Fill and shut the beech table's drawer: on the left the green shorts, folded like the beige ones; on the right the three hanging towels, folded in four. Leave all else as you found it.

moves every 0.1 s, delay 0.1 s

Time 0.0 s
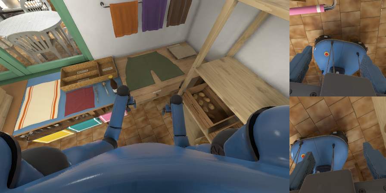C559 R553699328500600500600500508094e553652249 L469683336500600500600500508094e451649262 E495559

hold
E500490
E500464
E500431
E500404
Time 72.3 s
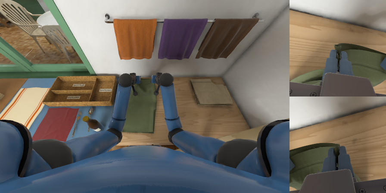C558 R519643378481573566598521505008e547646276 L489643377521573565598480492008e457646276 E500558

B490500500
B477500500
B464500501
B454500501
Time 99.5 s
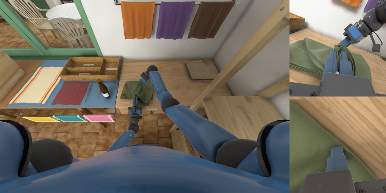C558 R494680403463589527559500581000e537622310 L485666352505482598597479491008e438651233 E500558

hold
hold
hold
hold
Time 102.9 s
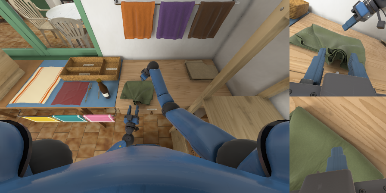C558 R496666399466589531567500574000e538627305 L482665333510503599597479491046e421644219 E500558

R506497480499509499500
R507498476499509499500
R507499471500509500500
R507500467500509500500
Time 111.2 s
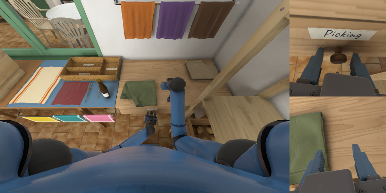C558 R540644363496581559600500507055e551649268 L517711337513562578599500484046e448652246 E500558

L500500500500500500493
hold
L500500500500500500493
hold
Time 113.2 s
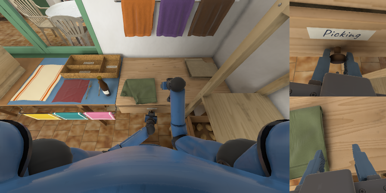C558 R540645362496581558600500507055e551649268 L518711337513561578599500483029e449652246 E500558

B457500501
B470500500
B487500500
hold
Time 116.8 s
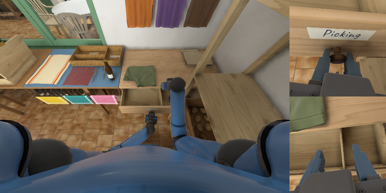C558 R540645363496581559600500507055e551649268 L518711338513561578599500483029e448652246 E500558

B498500500
hold
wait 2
L500499500500500500500
hold
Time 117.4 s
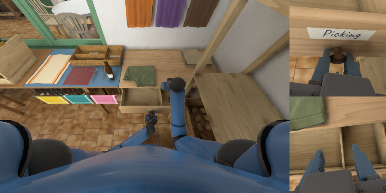C558 R540644363496581559600500507055e551649268 L518711338513561578599500483029e448652246 E500558

hold
hold
hold
hold
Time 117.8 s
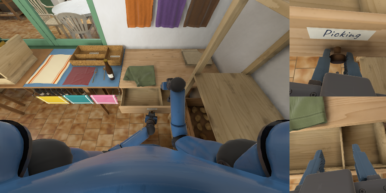C558 R540644363496581559600500507055e551649268 L518711338513561578599500483029e449652247 E500558

hold
hold
hold
hold
L500500500
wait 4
L500500494498500500500
L500500489495501501500
L500500484494501501500
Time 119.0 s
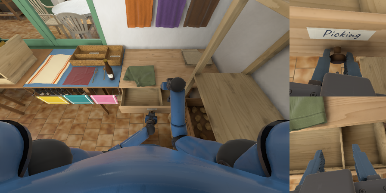C558 R540644363496581559600500507055e551649268 L518711337513562577599500483029e448652246 E500558

L500500482494502501500
L500500482494502502500
L500500483494502502500
L500500483494502502500
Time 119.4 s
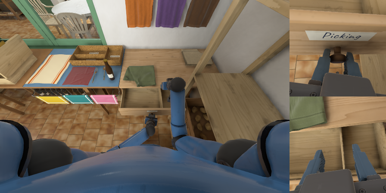C558 R540644363496581559600500507055e551649268 L518711332514568572598500481029e446652245 E500558

L500500483494502501500
L500500483494502501500
L500500482494502501500
L500500482494502502500
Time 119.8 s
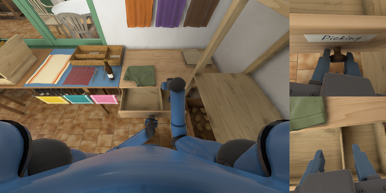C558 R540644363496581559600500507055e551649268 L518712327514574566598500480029e445652243 E500558

L500500483494503501500
L500500483494503501500
L500500483493502501500
L500500483493502501500
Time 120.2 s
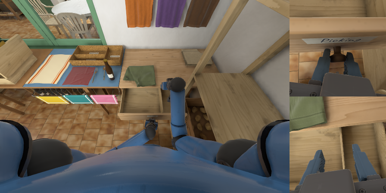C558 R540644363496581559600500507055e551649268 L518712320513579559597500478029e443652243 E500558

L500500483494503501500
L500500482494503501500
L500500482494503501500
L500500483494503502500
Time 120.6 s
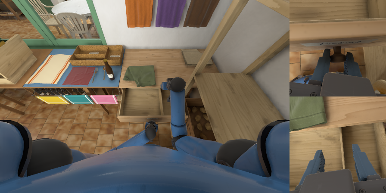C558 R540644363496581559600500507055e551649268 L518712314513584552597500476029e442652242 E500558

L500500484494502502500
L500500488496502501500
hold
hold
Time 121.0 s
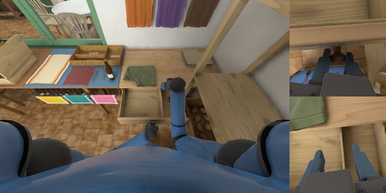C558 R540645362496581559600500507055e551649268 L518712310512587547597501474030e442652242 E500558

hold
L500500496499500500490
L500500500500500500531
L500500501
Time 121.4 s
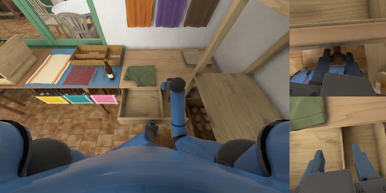C558 R540645362496581559600500507055e551649267 L518712310512587547596501474029e442652242 E500558

hold
hold
hold
hold
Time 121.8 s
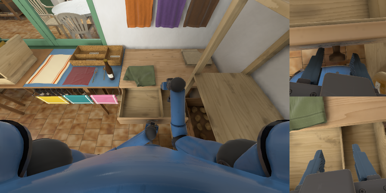C558 R540644363496581559600500507055e551649268 L518712311513587547596500473058e442652243 E500558

hold
hold
hold
hold
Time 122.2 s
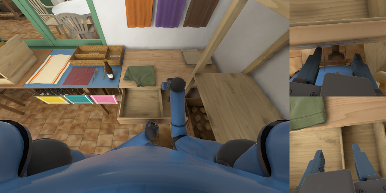C558 R540644363496581559600500507055e551649268 L518712311513588547596500473060e442652243 E500558

R500500501500499499500 L497493501
R499501501499497498500 L497485500
R499501502499496496500 L498476499
R499501503499495495500 L499469499
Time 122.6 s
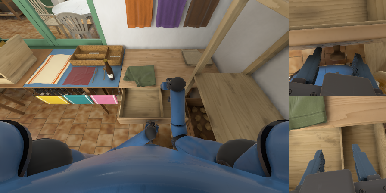C558 R540645363496581558600498510055e551649268 L517707310513588547596500474060e442652242 E500558

R499501505498493494500 L499463499501501501500
R499501507498491494500 L498459500501501503500
R498500509498490495500 L493459504501502505500
R498498512497490496500 L488459509501504507500
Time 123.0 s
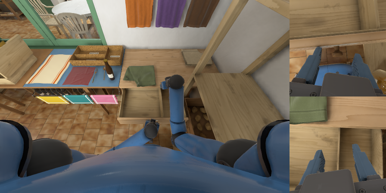C558 R540645366497583555597490521055e551648272 L516691310511587548596503472060e441652242 E500558

R497498514497490497500 L483459513501505508500
R497498515497489497500 L479461517502505508500
R497497514497489497500 L478464519502505508500
R497497514498490497500 L478468520502505507500
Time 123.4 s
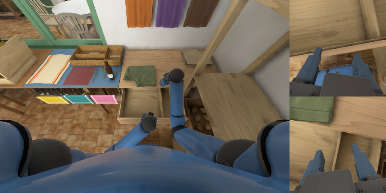C558 R539644372493586551592486537055e550645280 L508673316505587549593515465060e445652244 E500558

R497498513498491497500 L479472521501506505500
R496498512498492498500 L480474523500508503500
R496498512498492499500 L480477527499509502500
R496499511498492499500 L479478531499509502500
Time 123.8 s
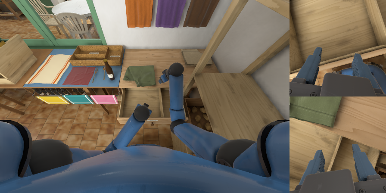C558 R537644377490588547586484549055e550641287 L500662325504587549588520457060e449652248 E500558

R496499511498493498500 L479479535499510501500
R496498511498493498500 L480481537499510501500
R496498511498492498500 L481483538499509502500
R496498511498492499500 L482484538499509502500
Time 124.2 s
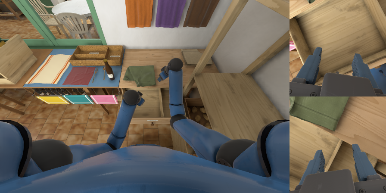C558 R535643382486590542579484559055e550638293 L491653340510588546580521444060e454651258 E500558

R495499511498493499500 L484486539499509501500
R495499511498493498500 L486488539499509501500
R494498511498492499500 L488490538498509501500
R494498510498491499503 L490491537497509500500
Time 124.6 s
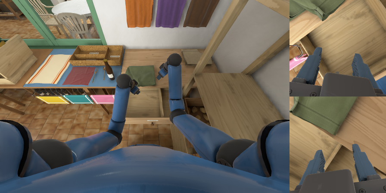C558 R533643388484591537570484570055e549634299 L484646359515589542569521431060e457647275 E500558

R494498511499492499500 L493491538497509500500
R493498511499492500500 L494492540497509500500
R493499511499491500500 L495493541497509500500
R494498511499492499500 L497494542497508500500
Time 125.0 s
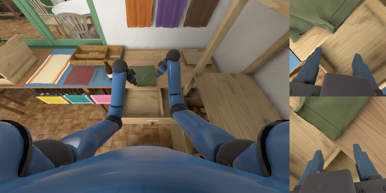C558 R530642392480592533562486577058e549629304 L481643375520591535560517422060e456639292 E500558

R494498510498493499500 L499496538497507500500
R494498508499493500500 L499497533497506500500
R495499506500495500500 L501498525498505500500
R497499504500497500500 L501498517499504500500
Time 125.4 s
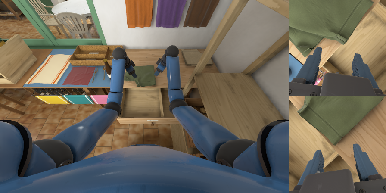C558 R528642397477593528551487585058e548624309 L480641393524593527550512414060e456627307 E500558

L500499508
L500500502
hold
hold
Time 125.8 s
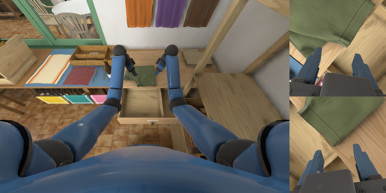C558 R527641398477593528550487586058e548623311 L480641396525593526547511413060e456623311 E500558

hold
B502500500
B506501500
B511502500
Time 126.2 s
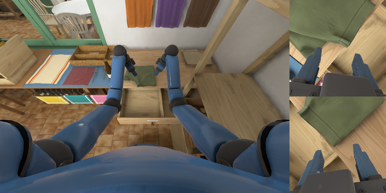C558 R527641398476593528550487586058e548623311 L480641397525593526548512413060e456624311 E500558

B515503500
B518504500
B521505500
B524505500
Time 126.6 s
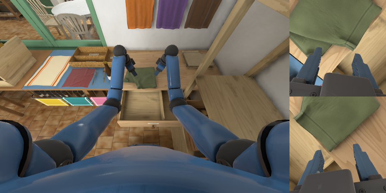C558 R527641398476593528550487586058e548623311 L480641396525593526548512413060e456624311 E500558

B527505500
B529506500
B530506500
B530506500
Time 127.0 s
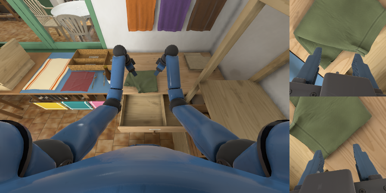C558 R527641398476593528550487586058e548623309 L480641396525593526548512413060e456624309 E500558

B531506500
B530506500
B529506500
B528506500
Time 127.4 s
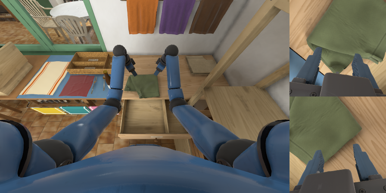C558 R527641398477593528550487586058e548623310 L480641396525593526548512413060e456623311 E500558

B526505499
B523505499
B520504500
B517504501
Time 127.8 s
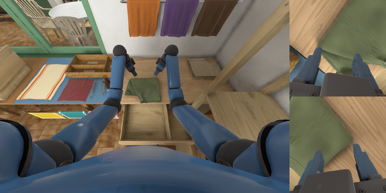C558 R527642397477593528550487586058e548623309 L480642396525593526548512413060e456623309 E500558

B513503500
B509502500
B505500500
hold
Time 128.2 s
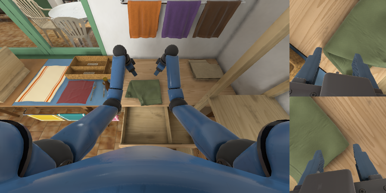C558 R527642397477593528550487586058e548623310 L480642396525593526548511413060e456623310 E500558

hold
hold
hold
hold
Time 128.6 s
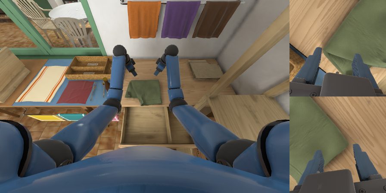C558 R527641398476593528550487586058e548623311 L480641396525593526548512413060e456624311 E500558

hold
hold
hold
hold
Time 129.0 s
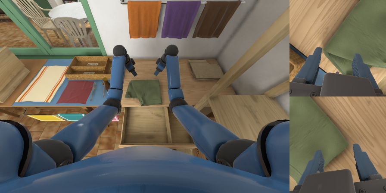C558 R527641398477593528550487586058e548623310 L480641396525593526548512413060e456623311 E500558

R500503500e500504500 L500503500e500504500
R500511500e500511500 L500511500e500511500
R500519500e500518499 L500519500e500518499
R500524500e500521498 L500524500e500521498
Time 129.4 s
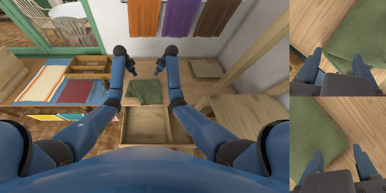C558 R527642398477593528550487586058e548622311 L480642396525593526548512413060e456623311 E500558

R500523500e500521499 L500523500e500521499
R500520500e500520500 L500520500e500521500
R500519500e500520500 L500519499e500521500
R500520499e500520500 L500520499e500521500
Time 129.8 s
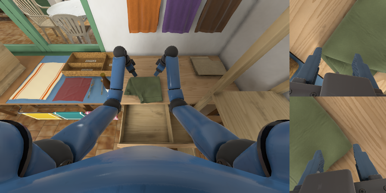C558 R527643398477593528550487586058e548624310 L480643396525593526548512413060e456624310 E500558

R500520500e500520500 L500520500e500520500
R500517500e500519501 L500517500e500519501
R500511500e500516502 L500511500e500516502
hold
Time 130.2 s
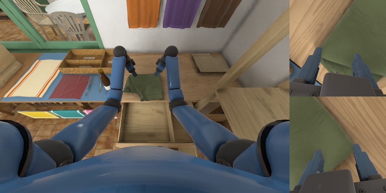C558 R527642398477593528550487586058e548623310 L480642396525593526548512413060e456623310 E500558

hold
L500499499
hold
hold
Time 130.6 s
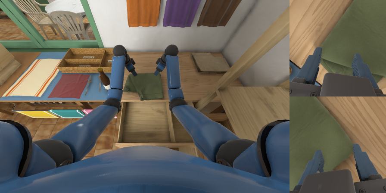C558 R527641398476593528550487586058e548623311 L480641396525593526548512413060e456623311 E500558

R499501502499500501500 L500501503499500499500
R499500505498500502500 L499501506498499499500
R499500509497501503500 L499500509497499498500
R498501512496501504500 L500501511495499498500
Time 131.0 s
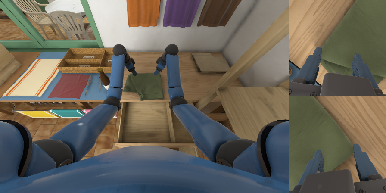C558 R527642399475593526550489586058e548622312 L480642398525593525548510413060e456622312 E500558

R497503513496501505500 L499503513494499497500
R497504513495501505500 L499504513494499497500
R497505512494501506500 L499505512494498497500
R498505511495501506500 L499506511494498496500
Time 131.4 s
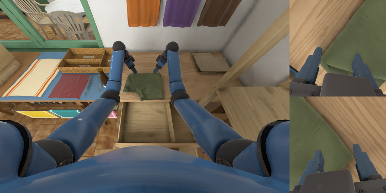C558 R525643405468593519552500586058e549616317 L480643404529594516550499413060e455615318 E500558

R498507510495501506500 L500508509494498496500
R497508508495501506500 L500508507494498497500
R497509506495501506500 L500509505494499497500
R497509503495501505500 L500509503494499497500
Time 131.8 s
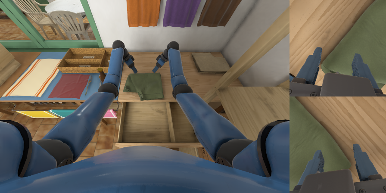C558 R524647409460591512552512584058e551608323 L480647408534594508552488416060e453606324 E500558

R498511501496501504500 L500511501495499497500
R498514501498501502500 L500514499
R499517500 L500517499499499500500
R499518500500500500500 L500518500
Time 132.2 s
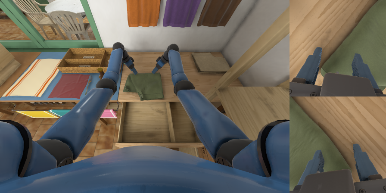C558 R523652410455589508553519583058e552603325 L480652408537593502552481417060e452601327 E500558

R499515500 L500515500
R500510500 L500511500
R500505500
hold
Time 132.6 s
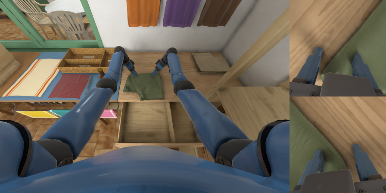C558 R523658410455589508553519583058e552603325 L480659408537593502553481417060e453600327 E500558

hold
hold
R500502500500500500495 L500502500500500500493
hold
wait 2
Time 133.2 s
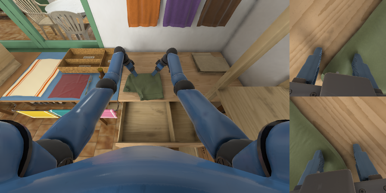C558 R523658410455589508553519583058e552603326 L480659408537593503553481417060e453601327 E500558

R500502500500500500493 L501502499500500499493
R499502498 L502502498
R498502497500500500493 L502502497500500500493
R497502497 L503502496
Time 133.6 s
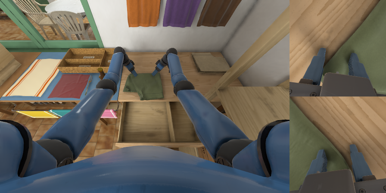C558 R523659410455589508553519583046e552604325 L480659408537593503553481417046e452602327 E500558

R498502497500500500493 L502502497500500500492
R498502496 L502502497
R498502497500500500493 L502502497500500500493
R497503497 L503503496
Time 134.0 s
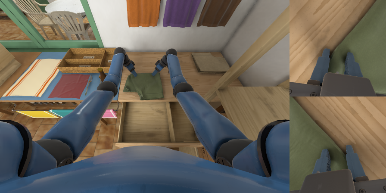C558 R522659409455589509553519583032e552606324 L481659407537593503553481417032e453604325 E500558

R498503497499500500493 L502503497500500500494
R498503496 L502503497
R498503497500500500492 L502503497499500500492
R498503497 L502503497
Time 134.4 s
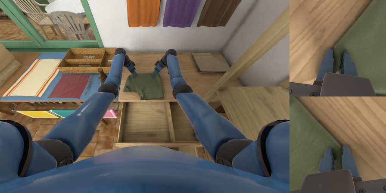C558 R521659408455589508553519583019e551608323 L482659405537593503553481417020e453607324 E500558

R498503497500500500493 L502503497500500500495
R498503496499500500493 L502503497
L501503497
L501503498
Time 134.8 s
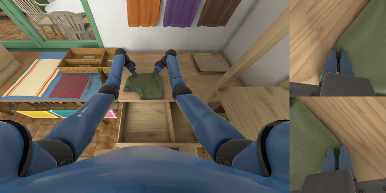C558 R520658406455589509553519583010e551610322 L482659404538593503553481417009e454608323 E500558

R499503499
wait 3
R499503498 L501503499
hold
hold
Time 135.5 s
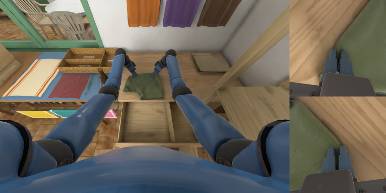C558 R520658406455589508553519583010e551610321 L483659404537593503553481417009e454609323 E500558

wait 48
R499503499500500499500
R499501499 L501501499500501501500
R500499498501499498500 L501499498502501501500
R500496496502499497500 L500496498503501501500
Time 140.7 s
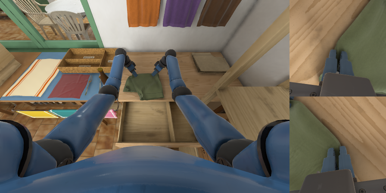C558 R520658406455589509553519583010e551610321 L483658404537593503553482417009e454609323 E500558

R500493495503499496500 L500492497504502501500
R500490493504498495500 L501489495506502501500
R501488492505498495495 L501488493507502501500
R501487492505498495500 L501486493507502501500
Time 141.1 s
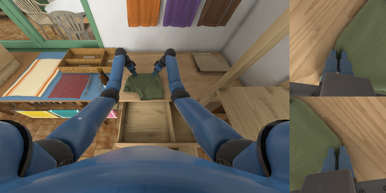C558 R520655404460591512552512585009e549615318 L483655402536593508551488415008e454614319 E500558

R501487491505499495500 L501486493506502501500
R501487490506500495500 L500487492506501502500
R501487490506500496500 L500487491507500503500
R501486489506500497500 L501486489507499503500
